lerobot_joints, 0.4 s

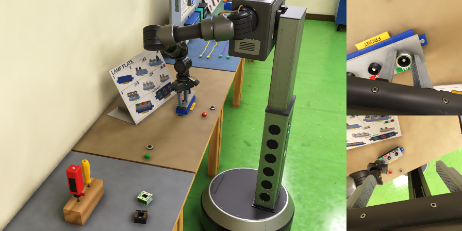R joints 150 1 -132 106 -35 48 -155, 451 -51 502, 0 0 -100, -14 -99 0, 110. L joints 80 17 -126 114 -57 -23 -24, 366 154 63, -1 1 -100, 46 89 0, 29. Torso joints 886. Base. Camera -379 1968 1166, 35 -78 -52, -92 -40 0
{"right_j1.pos": 149.6, "right_j2.pos": 0.6, "right_j3.pos": -131.7, "right_j4.pos": 105.7, "right_j5.pos": -34.6, "right_j6.pos": 47.7, "right_j7.pos": -154.9, "right_grip.pos": 100, "left_j1.pos": 80.3, "left_j2.pos": 16.6, "left_j3.pos": -125.8, "left_j4.pos": 113.8, "left_j5.pos": -57.4, "left_j6.pos": -22.8, "left_j7.pos": -24.1, "left_grip.pos": 26, "t1.pos": 885.9, "forward.pos": 0.0, "left.pos": 0.0, "turn_left.pos": 0.0}

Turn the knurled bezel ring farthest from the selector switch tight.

{"right_j1.pos": 149.6, "right_j2.pos": 0.7, "right_j3.pos": -131.9, "right_j4.pos": 105.6, "right_j5.pos": -34.6, "right_j6.pos": 47.9, "right_j7.pos": -155.1, "right_grip.pos": 100, "left_j1.pos": 80.5, "left_j2.pos": 16.3, "left_j3.pos": -126.3, "left_j4.pos": 113.5, "left_j5.pos": -56.8, "left_j6.pos": -22.8, "left_j7.pos": -75.7, "left_grip.pos": 0, "t1.pos": 885.2, "forward.pos": 0.2, "left.pos": 0.0, "turn_left.pos": 0.0}
